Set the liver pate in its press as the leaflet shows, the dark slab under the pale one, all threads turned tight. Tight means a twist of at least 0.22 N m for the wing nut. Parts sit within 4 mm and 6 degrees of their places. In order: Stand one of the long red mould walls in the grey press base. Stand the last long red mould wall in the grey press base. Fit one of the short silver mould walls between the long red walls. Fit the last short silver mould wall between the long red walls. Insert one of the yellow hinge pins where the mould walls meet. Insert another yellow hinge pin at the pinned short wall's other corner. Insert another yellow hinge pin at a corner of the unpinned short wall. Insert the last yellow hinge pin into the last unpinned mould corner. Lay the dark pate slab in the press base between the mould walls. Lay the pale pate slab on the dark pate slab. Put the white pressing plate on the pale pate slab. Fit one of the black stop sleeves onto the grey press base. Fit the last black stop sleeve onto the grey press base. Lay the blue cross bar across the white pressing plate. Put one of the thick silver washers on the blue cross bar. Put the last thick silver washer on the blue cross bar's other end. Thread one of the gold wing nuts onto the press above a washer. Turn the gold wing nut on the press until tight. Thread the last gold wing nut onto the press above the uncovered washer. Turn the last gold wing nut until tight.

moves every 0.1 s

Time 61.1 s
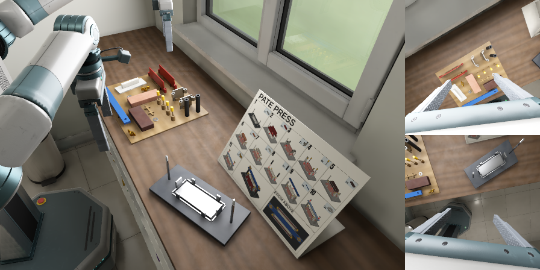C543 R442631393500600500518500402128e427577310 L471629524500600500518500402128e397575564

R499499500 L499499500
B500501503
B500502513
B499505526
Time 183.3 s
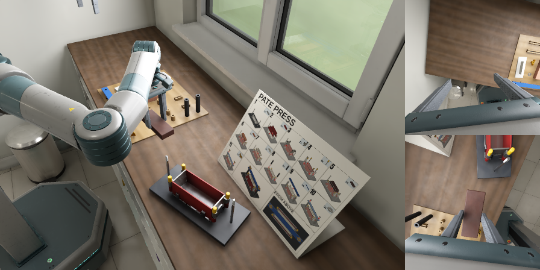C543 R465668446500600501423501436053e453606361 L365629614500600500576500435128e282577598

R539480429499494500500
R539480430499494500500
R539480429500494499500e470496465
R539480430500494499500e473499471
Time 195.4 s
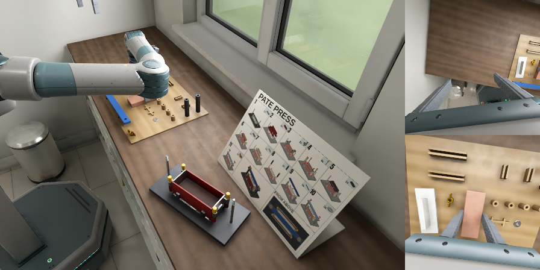C543 R439693521500600500552500414055e466620440 L365629614500600500576500435128e282577598

R500499499500500500497
hold
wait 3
R499491500
R500481499
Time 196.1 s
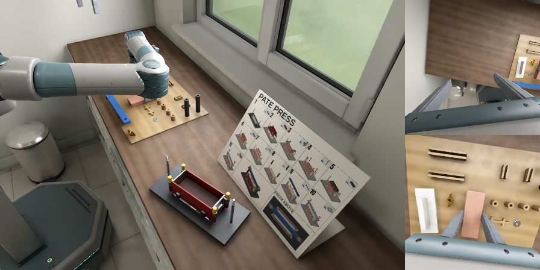C543 R440693521500600500552500414053e466619440 L365629614500600500576500435128e282577598

R502461493501502500500
R506447484500504499500
R513444466500508500500
R520451450500512500500
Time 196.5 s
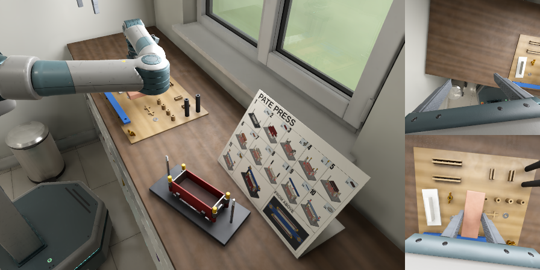C543 R442678515501600500547500412053e468613436 L365629614500600500576500435128e282577598

R527465435500516500500
R531476427500518500500
R532484423500520500500
R533487422500520500500e492491418
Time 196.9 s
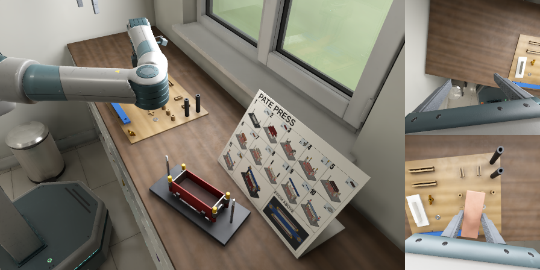C543 R452671494500600501530501405053e470609414 L365629614500600500576500435128e282577598

R532488421500520500500
R532488421499520500500
R532487421499520500500
R532487422499520500500
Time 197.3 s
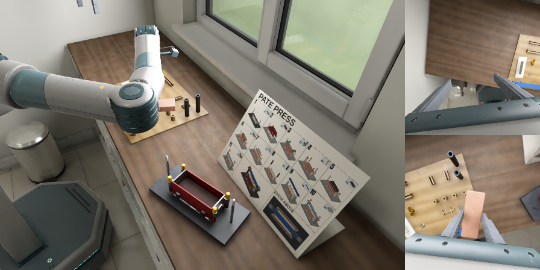C543 R463667470500600500509500400053e465606388 L365629614500600500576500435128e282577598

R533487422500520500500
R533488422500519500500
R532487422500519500500
R532488422499520500500
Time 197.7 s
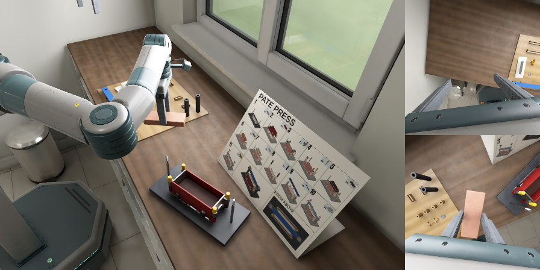C543 R473665449500600501491501400053e456605366 L365629614500600500576500435128e282577598

R532487422499520500500
R532487422499520500500
R532487422499520499500
R532487422500520499500e470500464
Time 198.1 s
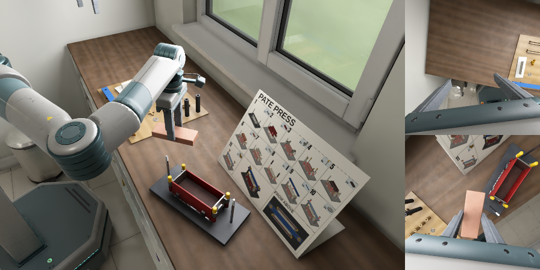C543 R485661423500600500467500406053e445604350 L365629614500600500576500435128e282577598

R533487422500520499500
R533488422500520500500
R532492423499519500500
R530500426499518500500
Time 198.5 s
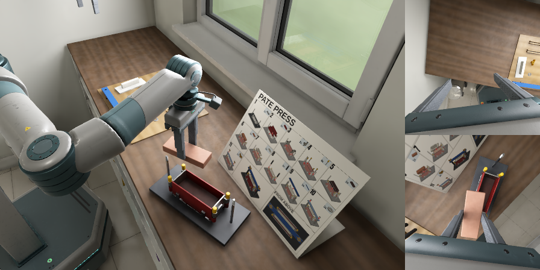C543 R496658399500600501448500415053e437604341 L365629614500600500576500435128e282577598

R525515438499515499500
R519529453499512499500e490503490
R511537471
R505538485
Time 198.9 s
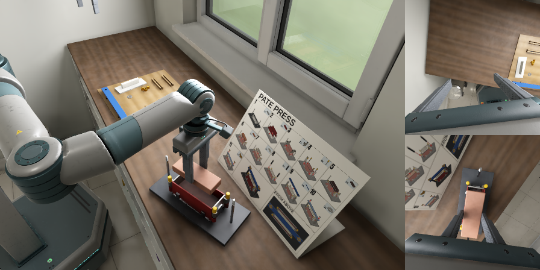C543 R503667385500600500438500422053e432604337 L365629614500600500576500435128e282577598

R502530494
R500521498
hold
R498504500
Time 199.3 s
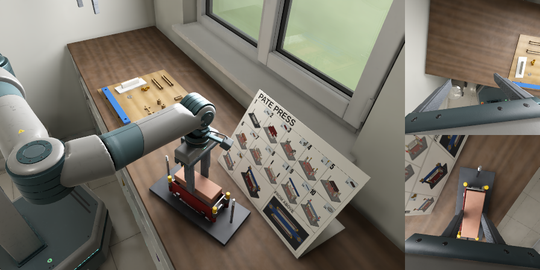C543 R503674384500600500438500422053e432604337 L365629614500600500576500435128e282577598

hold
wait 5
R498497501
hold
hold
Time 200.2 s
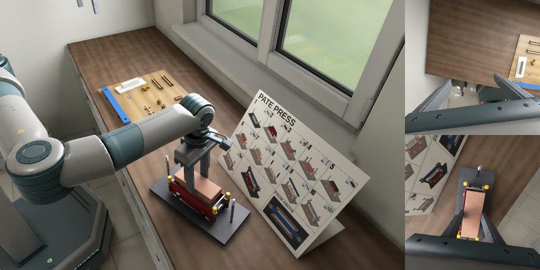C543 R503674384500600500438500422053e432604336 L365629614500600500576500435128e282577598

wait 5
R499499500
R499500500
R500502500500501500500
R500503500
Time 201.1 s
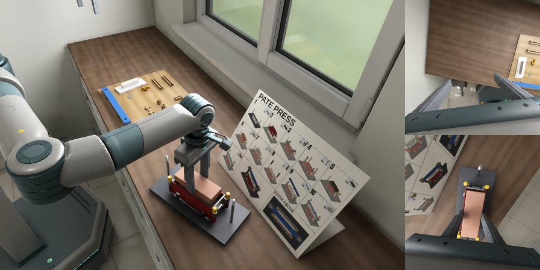C543 R503674384500600500438500422053e432604337 L365629614500600500576500435128e282577598

R500504500
R500505500
R499505500
R499505500
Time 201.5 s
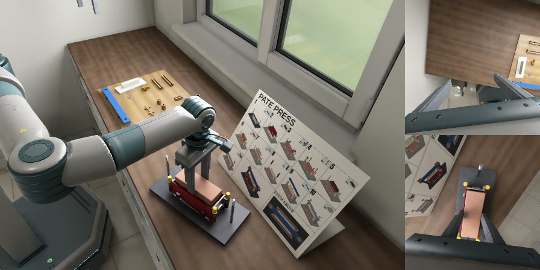C543 R504676384500600500437500422053e433604337 L365629614500600500576500435128e282577598

R499505500
R499505500
R499505500
R498505500
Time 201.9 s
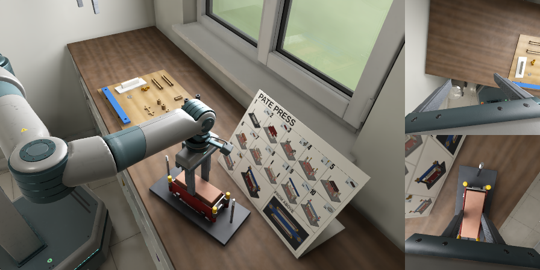C543 R504679384500600500437500422053e433604337 L365629614500600500576500435128e282577598

hold
R498501500
hold
hold
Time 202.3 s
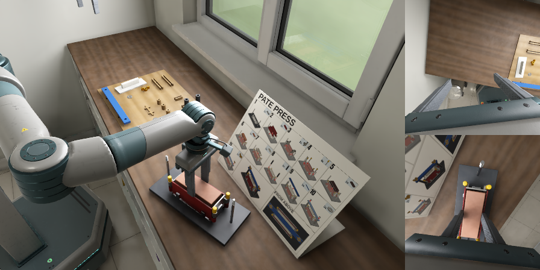C543 R503680384500600500437500422053e433604337 L365629614500600500576500435128e282577598

hold
R499499500500500500513
hold
hold
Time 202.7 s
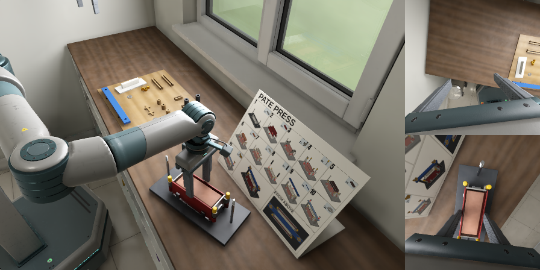C543 R504680384500600500437500422066e433604337 L365629614500600500576500435128e282577598

hold
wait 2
R499490500
R498481502
R494470514500497499500
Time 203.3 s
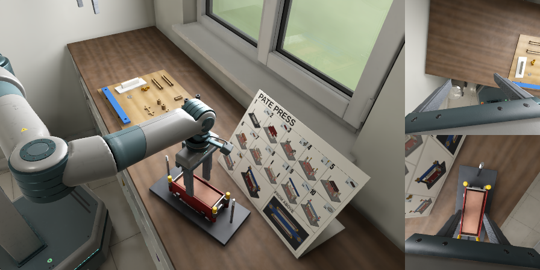C543 R503677385500600500437500422066e433604337 L365629614500600500576500435128e283577598

R489465530500493499500
R483471550500489500500
R479483566500485500500
R476493576500484500500
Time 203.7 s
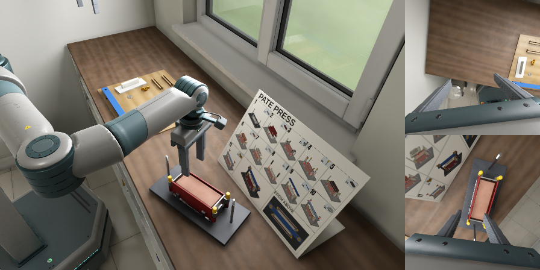C543 R499669399501600500446500416066e436604340 L365629614500600500576500435128e282577598

R474499580500483500500
R473501581500482500500
R472501581501482501500
R472501581501482501500
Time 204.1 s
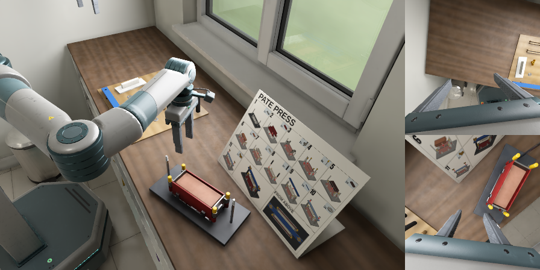C543 R491670424501600500463500407066e445604350 L365629614500600500576500435128e283577598

R471501581501482501500
R470502580500482500500e537503553 Le502501500
R469501580500482500500
R467500579501482500500
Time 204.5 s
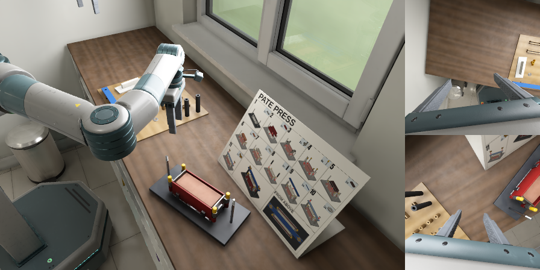C543 R481671449501600500481500402066e456606365 L365629614500600500576500435128e282577598

R466500579501482500500
R464501578501482500500
R462501577500482500497
R460501576500482500500e523501574 Le503501500
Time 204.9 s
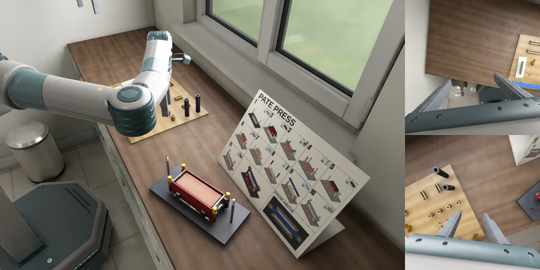C543 R470671473500600500501500400063e464607385 L365629614500600500576500435128e282577598

R458501575500482500500e519502577
R456501574501482500497e515500577
R455501574501482500500
R453502572501482500497
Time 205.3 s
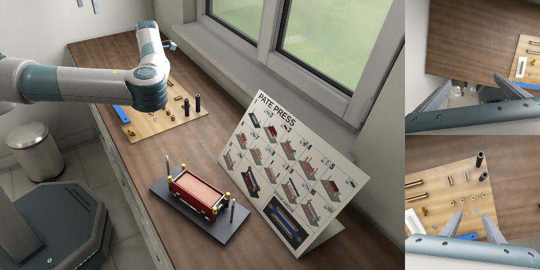C543 R457672495501600500520500402057e469607408 L365629614500600500576500435128e282577598

R452501571501482500500
R451502570501482500497
R450502570501482500500e492503582
R449501570500482500497e487502583
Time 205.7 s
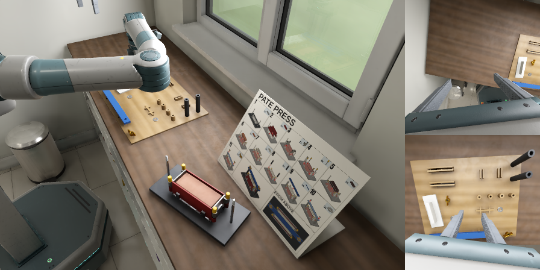C543 R442673517500600500538500408051e469608433 L365629614500600500576500435128e282577598

R449501569500483500500e482499583
R450501568500483500497
R451503566501483500500
R456508559501484500497
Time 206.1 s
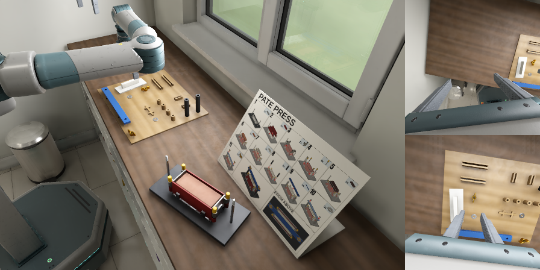C543 R426674538500600499554499416045e462608458 L365629614500600500576500435128e282577598

R463516550501487500500
R474524534501491500497
R485529519
R494526508501498500497
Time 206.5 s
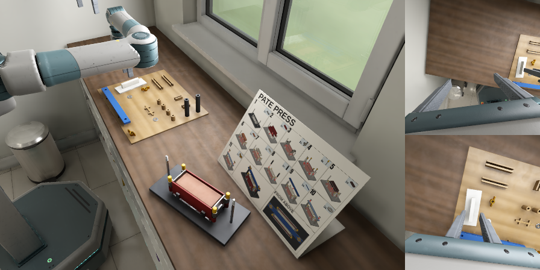C543 R418680548500600499562499422042e455611472 L365629614500600500576500435128e282577598

R498520502
R499511500501500500497
hold
R499502499
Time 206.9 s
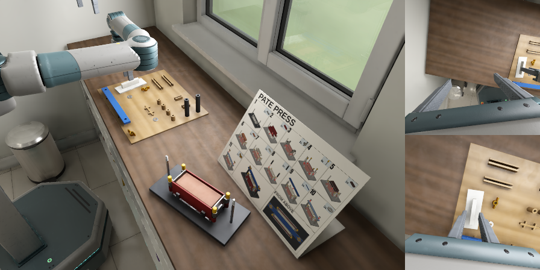C543 R417685549500600500563500422036e455614473 L365629614500600500576500435128e282577598

hold
hold
hold
R500499499500500500497
R500499499500500500497
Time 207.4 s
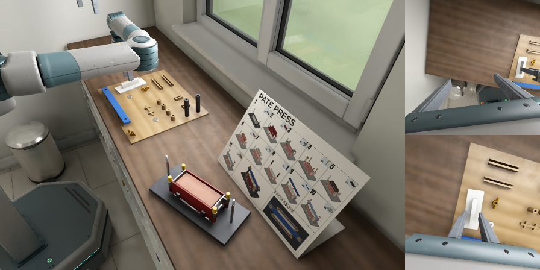C543 R417685549500600500563500422035e455615472 L365629614500600500576500435128e282577598

hold
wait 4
R501499498
hold
hold
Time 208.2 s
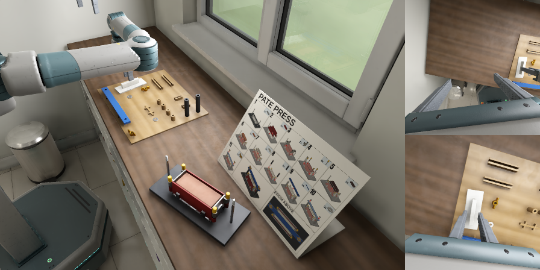C543 R418685549500600500563500422033e455615472 L365629614500600500576500435128e282577598

R500499498
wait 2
R500504499
R501510499
R501517499
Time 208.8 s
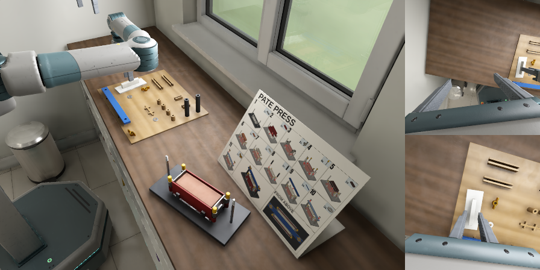C543 R418686549500600500563500422033e455615472 L365629614500600500576500435128e282577598

R501522499
R501522499
R500519499
R500514499
